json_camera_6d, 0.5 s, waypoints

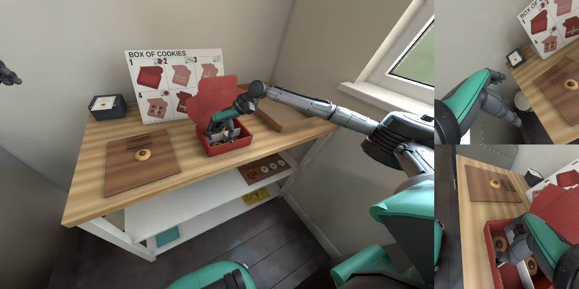R 6 -23 559, -9 81 57, -97 -22 15, 35, tips 15 12 124, 15 79 125, 6 45 64, -10 42 57, -22 41 52. L -431 -104 279, -5 70 71, 34 68 -65, 96, tips 15 12 123, 21 -106 124, 4 -106 125, -13 -107 122, -28 -104 102. Base. Camera 429, 5 -71 -71
{"right": {"position": [0.006, -0.023, 0.559], "rotation": [-0.244, 0.538, -0.807, -0.965, -0.216, 0.147], "gripper": 0.035, "thumb": [0.015, 0.012, 0.124], "index": [0.015, 0.079, 0.125], "middle": [0.006, 0.045, 0.064], "ring": [-0.010, 0.042, 0.057], "little": [-0.022, 0.041, 0.052]}, "left": {"position": [-0.431, -0.104, 0.279], "rotation": [0.940, -0.210, 0.269, 0.338, 0.683, -0.647], "gripper": 0.096, "thumb": [0.015, 0.012, 0.123], "index": [0.021, -0.106, 0.124], "middle": [0.004, -0.106, 0.125], "ring": [-0.013, -0.107, 0.122], "little": [-0.028, -0.104, 0.102]}, "base": [0.000, 0.000, 0.000]}

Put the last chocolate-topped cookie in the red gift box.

{"right": {"position": [0.007, -0.043, 0.539], "rotation": [-0.243, 0.538, -0.807, -0.966, -0.214, 0.149], "gripper": 0.034, "thumb": [0.015, 0.013, 0.124], "index": [0.015, 0.081, 0.125], "middle": [0.006, 0.043, 0.074], "ring": [-0.010, 0.042, 0.063], "little": [-0.021, 0.039, 0.058]}, "left": {"position": [-0.431, -0.104, 0.279], "rotation": [0.940, -0.210, 0.269, 0.338, 0.683, -0.647], "gripper": 0.096, "thumb": [0.015, 0.012, 0.123], "index": [0.021, -0.106, 0.124], "middle": [0.004, -0.106, 0.125], "ring": [-0.013, -0.107, 0.122], "little": [-0.028, -0.104, 0.102]}, "base": [0.000, 0.000, 0.000]}
